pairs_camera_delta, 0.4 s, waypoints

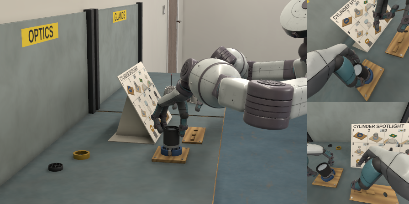R 130 16 1984, -18 93 -32, -95 -8 30, 48, tips 21 11 153, 21 104 155, 8 55 93. L 66 100 1808, 0 98 22, 77 14 -62, 65, tips 21 -15 153, 33 -100 155, 9 -101 154. Base. Camera 600, 1 -97 -22

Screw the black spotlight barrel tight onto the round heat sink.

R: position x=+0 y=+0 z=+0 grip=+1 thumb thumb_x=+0 thumb_y=+0 thumb_z=+0 index index_x=+0 index_y=+0 index_z=+0 middle middle_x=+0 middle_y=+0 middle_z=+0 | L: position x=-2 y=+1 z=+1 rotation rx=+0.1 ry=-40.1 rz=-8.5 grip=+1 thumb thumb_x=-1 thumb_y=+0 thumb_z=+0 index index_x=+0 index_y=+0 index_z=+0 middle middle_x=+0 middle_y=+0 middle_z=+0 | base forward=+0 left=+0 turn_left=+0.0
